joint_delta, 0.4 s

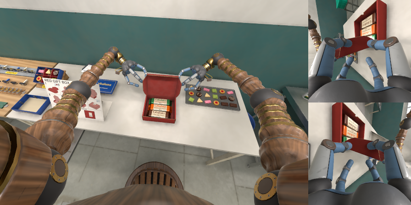R joints 36 69 -85 54 129 -96 -46, 729 -154 1055, -43 76 -49, 60 64 47, 70, tips 0 -45 179, 45 0 179, 0 44 179, -45 0 179. L joints 31 63 -65 48 112 -107 -45, 736 159 1055, -46 -74 -49, -58 67 -46, 70, tips 0 45 179, 45 0 179, 0 -44 179, -45 0 179. Torso joints 450. Base. Head 5 55. Camera 114 6 1683, 56 5 -82, 9 -100 0

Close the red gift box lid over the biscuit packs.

R525491497580481551521501t500501500i500500500m500500500r500500500 L525479493586491539525501t500500500i500500500m500500500r500500500 B500500500 E500500
